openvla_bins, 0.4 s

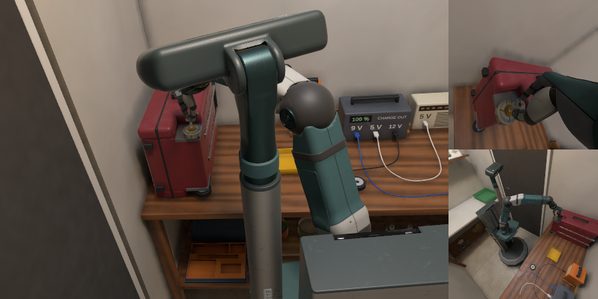R -104 -101 1155, 10 79 61, -56 -46 69, 11, tips 15 29 124, 15 67 125, 6 44 68. Base. Camera 1643, -10 -79 -61

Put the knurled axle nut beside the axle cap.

127 93 164 129 137 135 0 128 128 128 128 128 128 128 128 125 128 128 128
